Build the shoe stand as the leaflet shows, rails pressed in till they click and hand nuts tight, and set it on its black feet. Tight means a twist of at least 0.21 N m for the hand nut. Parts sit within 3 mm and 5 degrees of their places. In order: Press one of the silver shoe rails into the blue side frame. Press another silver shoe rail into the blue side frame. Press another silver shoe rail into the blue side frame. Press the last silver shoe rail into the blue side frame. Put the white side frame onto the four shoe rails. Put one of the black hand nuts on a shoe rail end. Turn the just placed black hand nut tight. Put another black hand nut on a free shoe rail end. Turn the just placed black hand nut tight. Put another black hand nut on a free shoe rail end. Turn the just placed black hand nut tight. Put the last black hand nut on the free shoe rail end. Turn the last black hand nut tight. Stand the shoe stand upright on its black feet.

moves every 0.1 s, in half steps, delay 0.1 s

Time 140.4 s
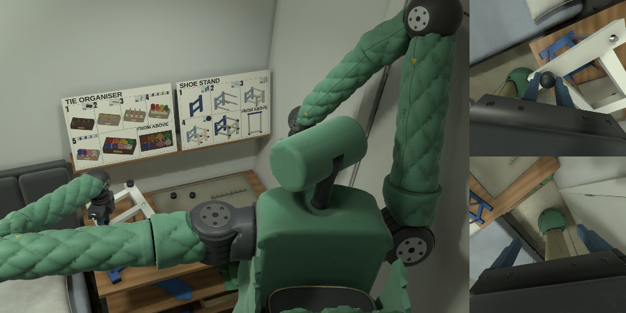C539 R568751535500600500600500504110e619591485 L406819528500600500541500591029e374723413

L502498497500608500500e498498509
L502498497500610500500
L501498498500608500500
L502498497500610500500e498498509
L502498497500608500500
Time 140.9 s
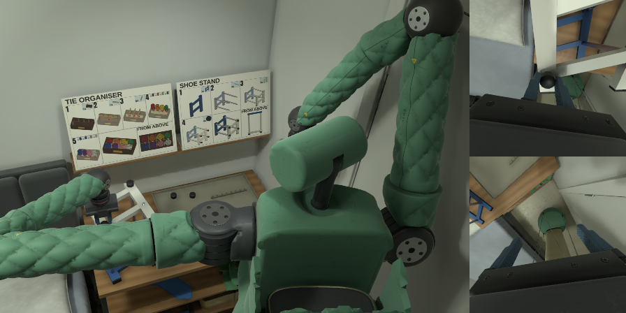C539 R568751535500600500600500504110e619591485 L406820528500600500599500512029e374722413

L501498498500606500500
L502498497500608500500e500502507
L502498497500608500500
L501498498500608500500
L501498498500610500500
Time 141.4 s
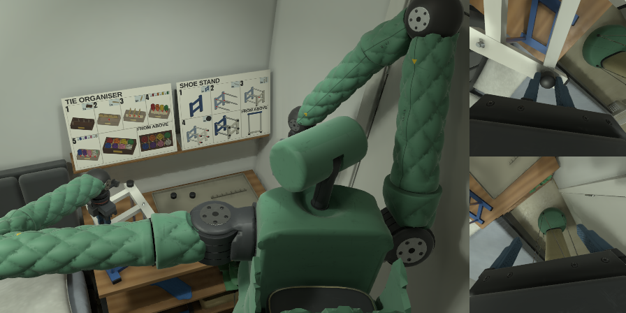C539 R568751535500600500600500504110e619591484 L406820528500600500562500421029e374721414

L502498497500608500500e501504508
L502498497500606500500
L501498498500608500500
L501498498500610500500
L501498498500608500500e501500508
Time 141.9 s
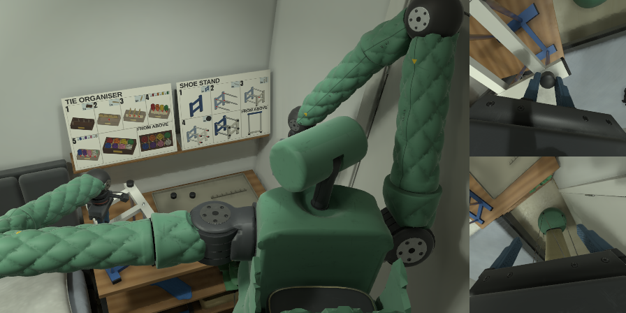C539 R568751535500600500600500504110e619591485 L406820528500600500465500406029e374720414

L502498497500608500500
L502498497500610500500
L501498498500610500500e497498510
L503498500500600500511
L504498498500562500500
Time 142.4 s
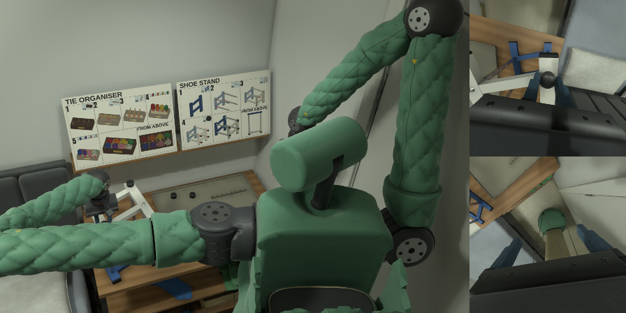C539 R568751535500600500600500504110e619591484 L406820528500600500402500480029e374720414

hold
L501496498
L501494498500492500500
Re489504512 L502496497500454500500e499508504
L504496498500414500500
